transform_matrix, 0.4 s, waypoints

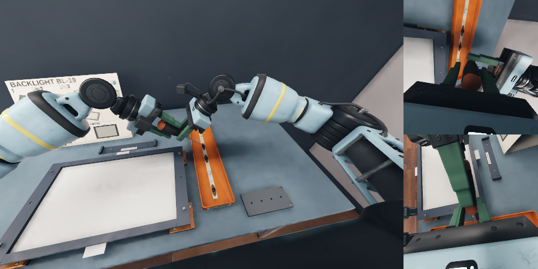R 523 0 166, 0 65 -76, 100 0 1, 27. L 522 24 190, 0 -73 -68, 0 -68 73, 46. Base. Head -10 45. Camera 181 -14 493, 70 -13 -70, -18 -98 0
right matrix: -0.005 1.000 0.004 0.523 0.763 0.002 0.646 0.000 0.646 0.006 -0.763 0.166; gripper: 0.027
left matrix: 1.000 0.005 -0.004 0.522 0.001 -0.684 -0.729 0.024 -0.006 0.729 -0.684 0.190; gripper: 0.046
base: 0.000 0.000 0.000
head: -0.178 0.780

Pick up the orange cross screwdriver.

right matrix: -0.006 1.000 0.003 0.523 0.763 0.002 0.646 0.000 0.646 0.006 -0.763 0.166; gripper: 0.000
left matrix: 1.000 0.004 -0.002 0.523 0.001 -0.683 -0.730 0.019 -0.004 0.730 -0.683 0.184; gripper: 0.044
